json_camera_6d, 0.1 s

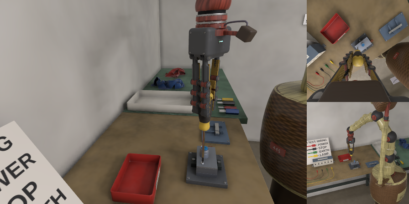R 131 6 474, 5 93 37, 75 -28 60, 31. Camera 412, -4 -93 -36
{"arm": {"position": [0.131, 0.006, 0.474], "rotation": [-0.660, -0.246, 0.710, 0.750, -0.276, 0.601], "gripper": 0.031}}

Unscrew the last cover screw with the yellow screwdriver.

{"arm": {"position": [0.131, 0.006, 0.474], "rotation": [-0.222, -0.349, 0.910, 0.974, -0.120, 0.192], "gripper": 0.000}}
